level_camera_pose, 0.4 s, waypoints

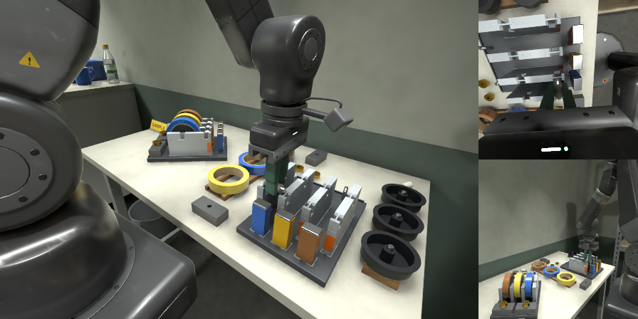R 68 230 341, 0 100 1, -65 0 -76, 15. Base. Camera 331, 0 46 89, 100 -1 0
R517557335500600501435500424015 B500500500

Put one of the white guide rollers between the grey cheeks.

R517562335500600501435500424000
